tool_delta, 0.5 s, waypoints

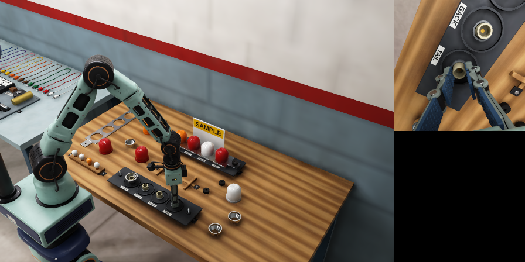R -97 1128 1084, 0 100 0, -15 0 99, 23. Base. Camera 1190, 0 59 81, 100 1 0

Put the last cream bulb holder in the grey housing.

R500500505500500500513 B500500500
